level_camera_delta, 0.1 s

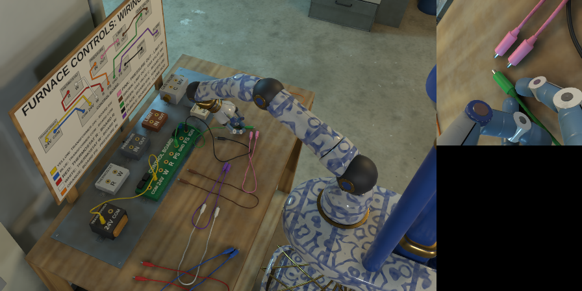R 106 1212 1094, 70 72 2, -71 70 -3, 23, tips 0 28 102, 13 8 147, -12 9 147. Base. Camera 2071, 1 77 63, 100 -1 0

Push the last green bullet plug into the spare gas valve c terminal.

R501504501500500500499t500500500i500497497m497496498 B500500500
